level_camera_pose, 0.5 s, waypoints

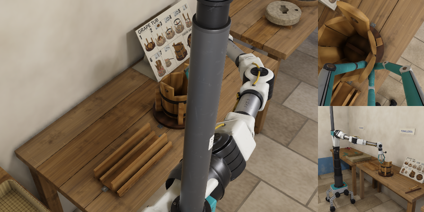R 161 1255 1360, -6 99 16, 77 15 -62, 7, tips 0 -16 199, 5 4 198, -6 5 197. Base. Camera 1459, 0 71 70, 100 0 0
R540814590494599516577515438007t500500500i500500500m500500500 B500500500

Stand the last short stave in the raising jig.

R540816590496599514578512438008t499523491i498486497m510482492
